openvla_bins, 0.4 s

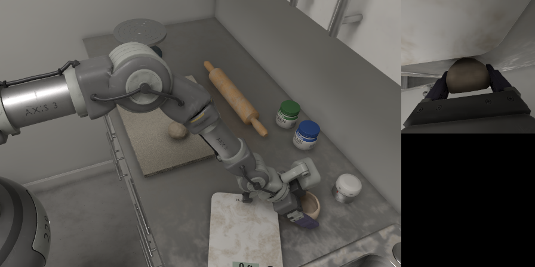R 271 191 850, 72 47 51, -3 -72 70, 80. Camera 756, 5 -69 -72

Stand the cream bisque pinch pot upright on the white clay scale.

96 111 90 128 122 122 202
